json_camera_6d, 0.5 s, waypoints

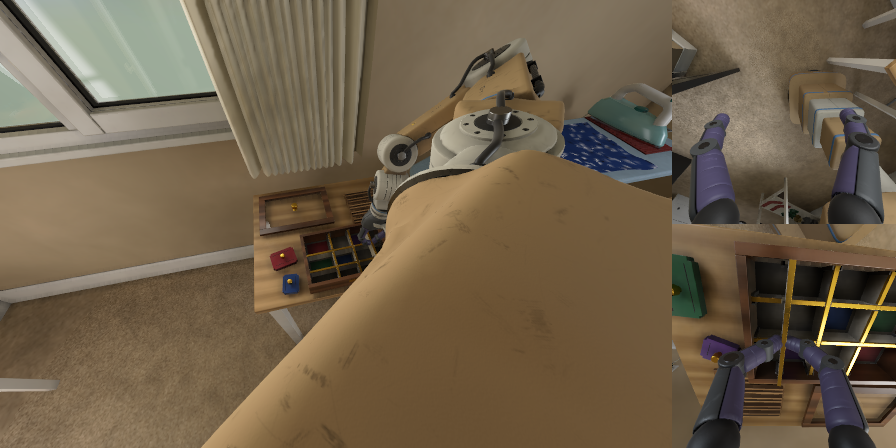R 107 53 687, -5 58 81, -96 19 -20, 0, tips 0 -8 145, 0 7 145. L -420 322 178, 0 59 81, 53 -68 50, 126, tips 0 75 146, 0 -74 147. Base. Head -58 54. Camera 655, 0 -59 -81
{"right": {"position": [0.107, 0.053, 0.687], "rotation": [0.268, 0.792, -0.548, -0.962, 0.190, -0.196], "gripper": 0.000, "thumb": [0.000, -0.008, 0.145], "index": [0.000, 0.007, 0.145]}, "left": {"position": [-0.420, 0.322, 0.178], "rotation": [-0.848, -0.427, 0.313, 0.529, -0.684, 0.502], "gripper": 0.126, "thumb": [0.000, 0.075, 0.146], "index": [0.000, -0.074, 0.147]}, "base": [0.000, 0.000, 0.000], "head": [-1.012, 0.937]}

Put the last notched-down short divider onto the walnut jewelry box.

{"right": {"position": [0.107, 0.049, 0.684], "rotation": [0.280, 0.801, -0.529, -0.960, 0.225, -0.168], "gripper": 0.000, "thumb": [0.000, 0.011, 0.134], "index": [0.000, -0.022, 0.127]}, "left": {"position": [-0.420, 0.321, 0.178], "rotation": [-0.849, -0.427, 0.312, 0.529, -0.684, 0.502], "gripper": 0.126, "thumb": [0.000, 0.075, 0.146], "index": [0.000, -0.074, 0.147]}, "base": [0.000, 0.000, 0.000], "head": [-1.011, 0.937]}
